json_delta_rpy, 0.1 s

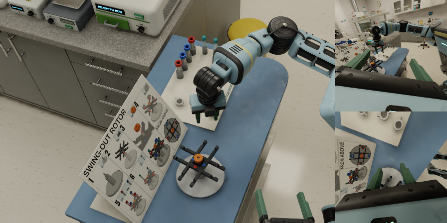R 584 -266 1060, 6 -5 -100, -99 -11 -5, 49. L 425 116 1226, 6 -100 -7, -93 -3 -37, 110. Base. Camera 616 591 2296, 7 -59 -81, -99 4 -11

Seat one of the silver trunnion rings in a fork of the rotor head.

{"right": {"position": {"x": -6.5, "y": -22.0, "z": -3.3}, "rotation": {"roll": -0.7, "pitch": -0.2, "yaw": 3.5}}}
